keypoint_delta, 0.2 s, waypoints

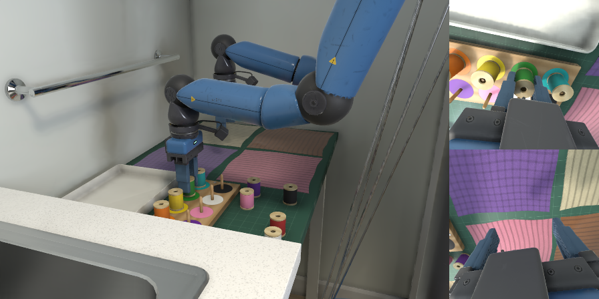R -5 324 1115, 0 100 0, 27 0 96, 94. L -98 388 821, 0 100 0, 35 0 93, 31. Base. Camera 437, -1 35 94, 100 3 0

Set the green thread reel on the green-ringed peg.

L500504500498500496501500504 B500500500
